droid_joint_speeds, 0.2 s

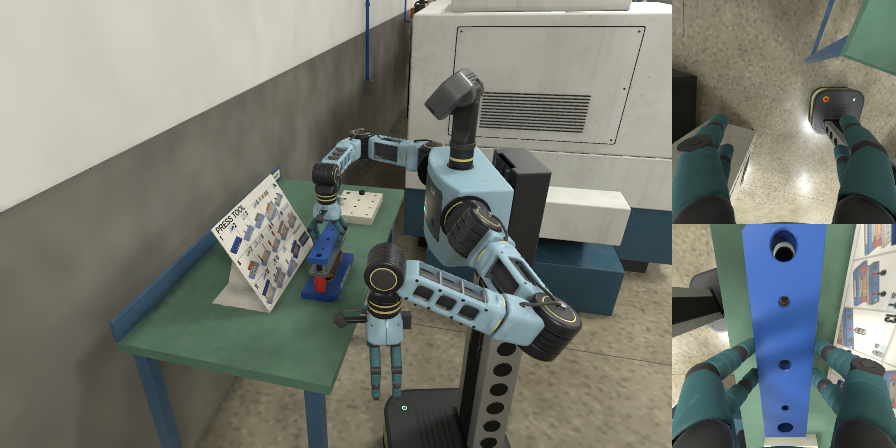R joints 90 45 -89 117 -90 91 -93, 408 -130 1007, 0 0 -100, 97 -26 0, 51, tips 19 -33 131, 19 35 131, -19 35 131, -19 -33 131. L joints 120 109 -98 119 -89 113 -79, 299 481 1080, 0 0 -100, 0 -100 0, 112, tips 19 66 131, 19 -66 131, -19 -66 131, -19 66 131. Torso joints 732. Base. Camera 379 1137 1738, 0 -88 -47, -100 1 -3

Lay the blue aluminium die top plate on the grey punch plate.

[-0.01, 0.00, -0.09, 0.00, -0.05, -0.08, 0.00, 0.68, 0.000, 0.000, 0.000, 0.000, 0.000, 0.000, 0.000, 0.000, 0.000, 0.000, 0.000, 0.000, -0.01, 0.01, -0.01, 0.01, -0.01, -0.02, 0.00, 0.00, 0.000, 0.000, 0.000, 0.000, 0.000, 0.000, 0.000, 0.000, 0.000, 0.000, 0.000, 0.000, 0.006, 0.000, 0.000, 0.00]
